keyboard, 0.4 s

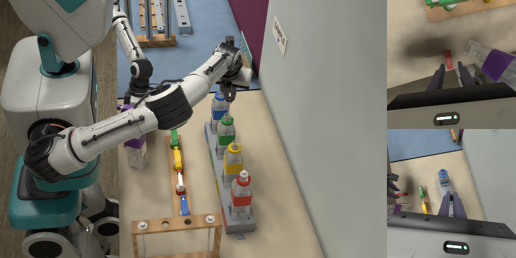R 134 925 1145, 12 88 46, 97 0 -25, 11. L -205 1179 1229, -18 96 -21, 8 -19 -98, 42. Base. Camera 1241, 1 68 73, 100 -2 0

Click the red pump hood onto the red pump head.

R> f49 x11
